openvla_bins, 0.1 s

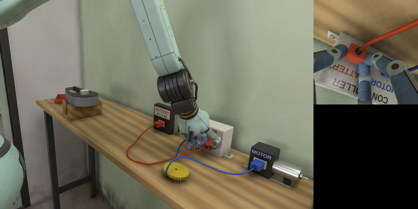R 152 120 687, 42 66 63, -68 -23 70, 16, tips 0 -37 146, 5 1 147, -5 1 148. Base. Camera 335, 5 -96 -26

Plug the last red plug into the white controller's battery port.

128 128 128 128 128 128 56 128 125 128 128 128 128 128 128 128 128 128 128
